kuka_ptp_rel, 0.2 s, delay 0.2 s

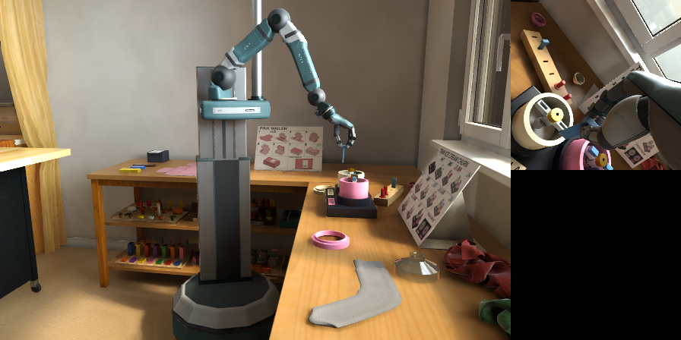R joints -63 42 116 -18 -13, 301 485 1005, 15 -1 -99, 29 96 3, 7, tips 16 35 124, 22 57 126, 4 58 125. Torso joints 815. Base. Camera 1900 -153 1224, -97 16 -19, 16 99 -1

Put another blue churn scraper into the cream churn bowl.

PTP_REL {A1 0.11, A2 1.34, A3 -1.90, A4 -0.09, A5 -0.18}
GRIP(0.0)
